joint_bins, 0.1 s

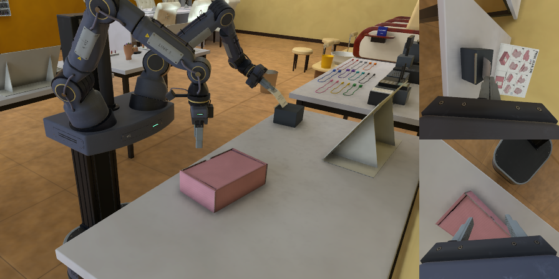R joints -24 42 -4 91 -19 55 -9, 482 -54 935, 0 1 -100, -67 75 1, 72. L joints 36 40 -51 95 -76 -71 -45, 393 637 928, 86 8 -50, 50 5 87, 0. Torso joints 519. Base. Camera 1102 -867 1409, -52 74 -42, 81 59 3

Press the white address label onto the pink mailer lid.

128 136 121 106 134 141 147 74 121 122 127 138 128 132 123 0 128 128 128 128
